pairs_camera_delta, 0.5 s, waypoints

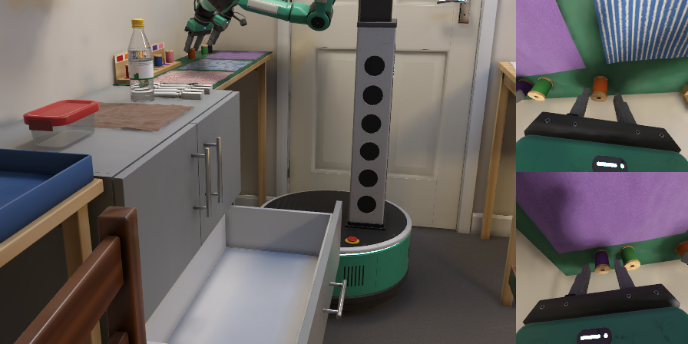R -199 -559 2532, -45 81 38, -21 31 -93, 46. L -267 -497 2363, -38 76 53, -56 27 -78, 46. Base. Camera 1127, 0 -95 -32

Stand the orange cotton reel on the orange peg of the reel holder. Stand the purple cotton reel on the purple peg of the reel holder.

R: position x=-11 y=+22 z=+8 rotation rx=+0.0 ry=+0.3 rz=+0.6 | L: position x=-8 y=+18 z=+16
